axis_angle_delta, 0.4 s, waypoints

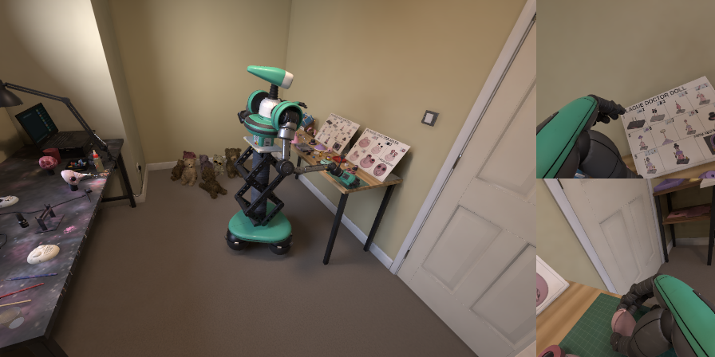R 486 -448 27, 80 14 -58, 17 -99 -1, 27, tips 15 24 124, 23 64 125, 6 68 125, -10 40 65, -21 39 59. L 489 306 316, 63 -23 -74, -77 -9 -63, 96, tips 15 12 123, 21 -106 124, 4 -106 125, -13 -107 122, -28 -104 102. Base. Camera -687 -1365 782, 41 76 -50, 90 -44 6

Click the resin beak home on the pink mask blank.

right position: 0.4 2.4 4.1; rotation: -0.02 -0.01 1.00 2.8; gripper: 1.2; thumb: 0.1 1.1 -0.2; index: 0.0 -0.5 -0.1; middle: 0.0 -0.6 -0.2; ring: 0.0 0.0 -0.4; little: 0.1 0.1 -0.4
left position: 0.0 0.0 0.0
base: 0.0 0.0 0.0
